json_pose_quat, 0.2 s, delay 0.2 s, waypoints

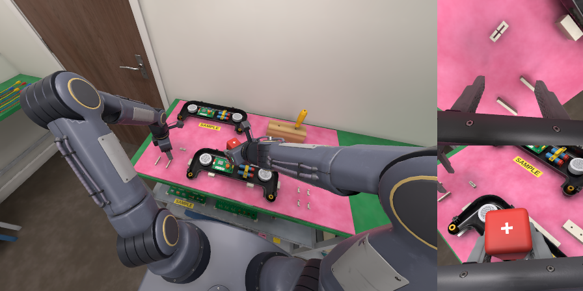R 420 81 196, 46 54 -71, 76 -65 1, 42. L 418 385 64, 0 0 -100, -78 -62 0, 69. Base. Camera 44 23 715, 58 17 -80, 29 -96 0
{"right": {"position": [0.420, 0.081, 0.196], "rotation": [0.158, -0.838, -0.389, -0.350], "gripper": 0.042}, "left": {"position": [0.418, 0.385, 0.064], "rotation": [0.002, 0.900, -0.435, 0.000], "gripper": 0.069}, "base": [0.000, 0.000, 0.000]}

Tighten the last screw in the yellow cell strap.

{"right": {"position": [0.420, 0.081, 0.205], "rotation": [0.162, -0.831, -0.404, -0.347], "gripper": 0.031}, "left": {"position": [0.417, 0.384, 0.064]}}
